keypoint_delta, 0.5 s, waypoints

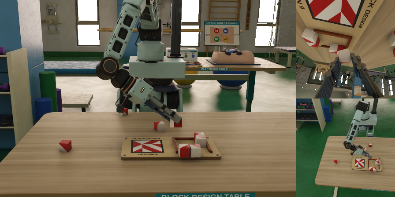R 88 348 1054, 78 62 6, -33 33 88, 31. Base. Camera 446, 0 26 97, 100 -1 0

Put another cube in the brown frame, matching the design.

R539515491493506495523474485
